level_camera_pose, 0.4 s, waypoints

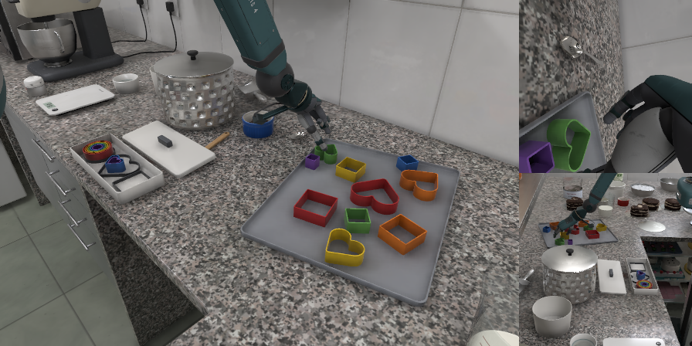R 147 434 795, 52 85 -13, 26 -1 96, 43, tips 16 7 124, 15 86 125, 6 43 74. Base. Camera 498, -2 56 83, 100 3 0
R537609449552585487526499596043t500500500i500500500m500500500 B500500500

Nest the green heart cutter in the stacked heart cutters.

R539612449560579488519500598043
